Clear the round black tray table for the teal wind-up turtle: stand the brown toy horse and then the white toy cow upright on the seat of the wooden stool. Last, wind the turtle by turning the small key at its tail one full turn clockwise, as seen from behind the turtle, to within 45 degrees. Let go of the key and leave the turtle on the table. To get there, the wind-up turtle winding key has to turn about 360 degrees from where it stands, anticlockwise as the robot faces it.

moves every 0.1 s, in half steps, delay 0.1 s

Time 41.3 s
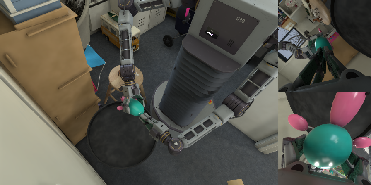C556 R512718367521573434576530558101e498633496 L527714352436516575468584455005e647681360

R502496500508498492500 L502496500447514560500
R502496500508498492500 L502496500447514560500
R502494500509498490500 L502496499447512560500
R504494501509498490500 L502496499447514560500
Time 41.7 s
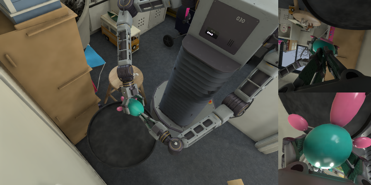C556 R512718367527575439577521560101e498633494 L527714352436516575434539436005e647681361

R504496501508498492500 L502498499447514560500e494500501
R504496501508496492500e496500483 L502498500447512560500
R503496503510496490500 L502498500447512560500
R504494501510498490500 L500496498445512559500
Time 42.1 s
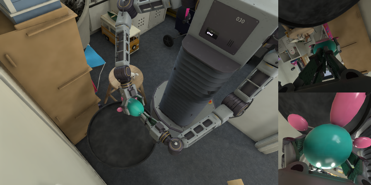C556 R512718367534576445577511563101e497634491 L527714352436516575423481439005e647682361

R504496501508498492500 L500498498445512559500
R503496503508496492500 L500498498445512559500
R505496503510496490500 L500498498447512560500e494498501
R506496501510496490500 L500498498447512560500
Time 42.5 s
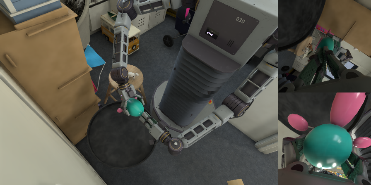C556 R512718367541576450576501564101e497634489 L527714352437516576439429465005e647682360

R505496503508498492500 L500498498447510560500
R505496503508498492500 L500498498447510560500
R505496503510496490500 L500498498445510559500
R506496501509496490500 L500496498445510559500e495498503
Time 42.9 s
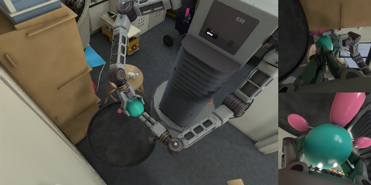C556 R512718367547576456575491565101e497635485 L527714352437516576478403502005e647682360

R505498503509498490500 L500496498447510560500
R505498503509498490500 L500498500449512562500
R505498503510498490500 L500498498449512562500
R506496501509496490500 L500496498447510562500
